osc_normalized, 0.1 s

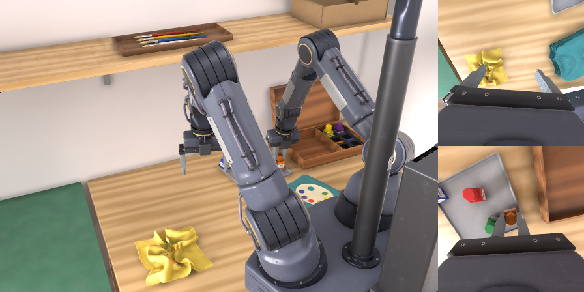R 536 -303 66, 22 -10 -97, -41 -91 0, 23. L 447 104 232, 6 -4 -100, -53 -85 0, 110. Base. Camera -443 749 962, 68 -53 -51, -63 -78 -2

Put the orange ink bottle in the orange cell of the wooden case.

[-0.002, -0.014, 0.130, 0.000, 0.000, 0.000, 0.65, 0.000, 0.000, 0.000, 0.000, 0.000, 0.000, -1.00, 0.000, 0.000, 0.000]
